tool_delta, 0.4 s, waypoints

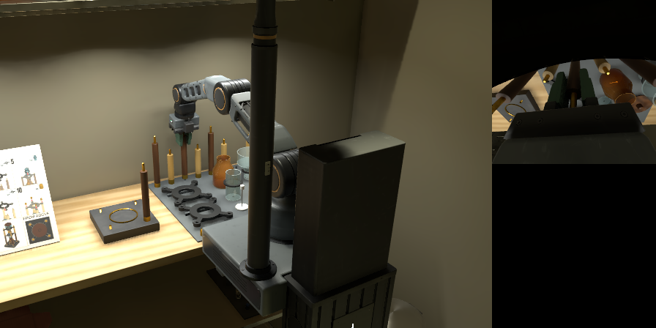R -217 713 1783, -9 98 15, 86 0 52, 21. Base. Camera 880, 1 41 91, 100 -2 0

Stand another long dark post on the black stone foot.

R511492401499500503480 B500500500
